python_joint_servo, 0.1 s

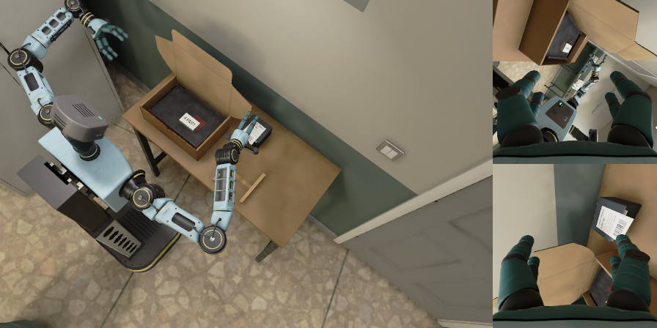R joints 114 89 -108 126 -121 40 40, 553 -308 253, 86 19 -47, -46 -10 -88, 112, tips 19 -66 131, 19 66 131, -19 66 131, -19 -66 131. L joints 99 79 -90 76 -23 92 -51, 467 344 301, 8 -92 -39, 52 -29 80, 99, tips 19 58 131, 19 -57 131, -19 -58 131, -19 58 131. Torso joints 689. Base. Camera -48 -627 1486, 35 17 -92, 62 -77 10
right.servo_j([1.981, 1.560, -1.881, 2.203, -2.120, 0.699, 0.703])
right.gripper.move(0.112)
right.move_thumb(0.019, -0.066, 0.131)
right.move_index(0.019, 0.066, 0.131)
right.move_middle(-0.019, 0.066, 0.131)
right.move_ring(-0.019, -0.066, 0.131)
left.servo_j([1.725, 1.378, -1.565, 1.318, -0.408, 1.608, -0.895])
left.gripper.move(0.099)
left.move_thumb(0.019, 0.058, 0.131)
left.move_index(0.019, -0.057, 0.131)
left.move_middle(-0.019, -0.058, 0.131)
left.move_ring(-0.019, 0.058, 0.131)
torso.move(0.689)
base.move(0.000, 0.000, 0.000)

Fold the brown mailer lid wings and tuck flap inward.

right.servo_j([1.976, 1.454, -1.861, 2.003, -1.976, 0.652, 0.563])
left.servo_j([1.735, 1.258, -1.547, 1.281, -0.415, 1.543, -0.836])
left.gripper.move(0.100)
left.move_index(0.019, -0.058, 0.131)
